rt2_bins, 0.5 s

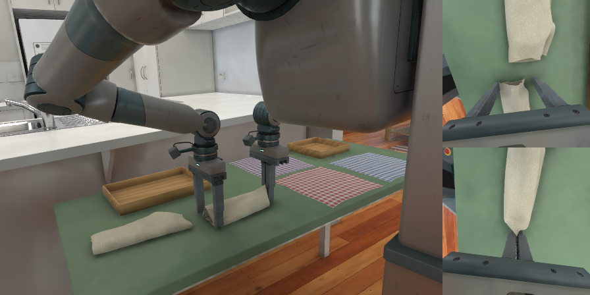R 414 -227 20, 0 1 -100, 99 -14 0, 4. L 448 -18 20, 0 0 -100, 99 -14 0, 90. Base. Camera -175 437 413, 75 -61 -25, -64 -76 -5

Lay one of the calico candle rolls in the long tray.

0 128 128 126 128 128 128 255 128 128 126 128 128 128 75 128 128 128
